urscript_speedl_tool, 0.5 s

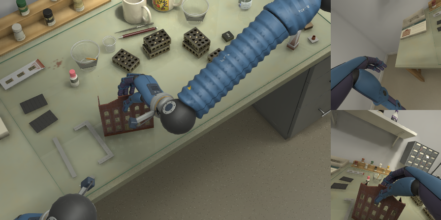R -123 1240 857, -53 81 24, -17 -38 91, 28, tips 15 19 144, 23 62 143, 6 63 142, -10 64 137. L -272 1148 421, 0 100 0, 99 0 -17, 116, tips 15 27 139, 23 -111 142, 6 -111 142, -10 -112 137. Camera 1410, -1 83 55, 100 1 0

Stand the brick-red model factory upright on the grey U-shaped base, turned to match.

speedl(in_tool([0.000, 0.001, 0.001, 0.00, 0.00, 0.00]), a=5) # right
rq_move(236) # right
set_thumb([0.000, 0.017, 0.000]) # right
set_index([0.000, -0.022, 0.000]) # right
set_middle([0.000, -0.021, 0.000]) # right
set_ring([0.000, -0.018, 0.000]) # right
speedl(in_tool([0.000, 0.000, 0.000, 0.00, 0.00, 0.00]), a=5) # left
rq_move(0) # left
set_thumb([0.000, 0.000, 0.000]) # left
set_index([0.000, 0.000, 0.000]) # left
set_middle([0.000, 0.000, 0.000]) # left
set_ring([0.000, 0.000, 0.000]) # left
